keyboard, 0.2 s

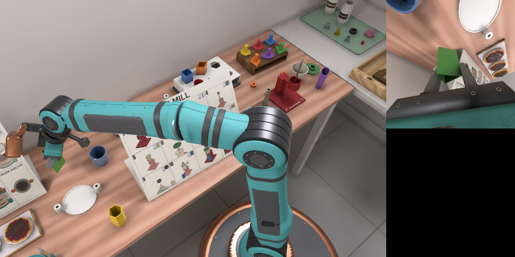R -461 876 546, -42 90 -7, 16 0 -99, 44. Base. Camera 1006, 0 80 60, 100 0 0

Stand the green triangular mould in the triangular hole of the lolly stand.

> d26 r22 w34 e2 x3
